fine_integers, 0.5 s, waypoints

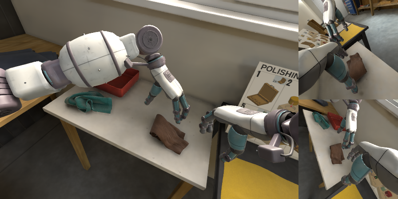R 638 -282 158, 0 -1 -100, 77 64 0, 73, tips 21 11 153, 30 105 155, 6 104 154. L 717 -95 121, 0 0 -100, 15 99 0, 119, tips 21 14 152, 30 -128 154, 6 -129 154. Base. Camera 335 -158 514, 70 23 -68, 40 -91 11
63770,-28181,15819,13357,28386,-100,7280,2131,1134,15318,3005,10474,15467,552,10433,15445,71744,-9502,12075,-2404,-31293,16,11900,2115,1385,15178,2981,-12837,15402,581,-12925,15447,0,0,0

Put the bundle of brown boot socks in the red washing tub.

62543,-30982,16724,13605,28268,-88,3611,2138,3043,15323,3004,8714,15470,554,8673,15450,70196,-12104,3792,-4231,-31169,-52,11881,2126,1419,15225,2978,-13001,15346,583,-13020,15443,6,4,1
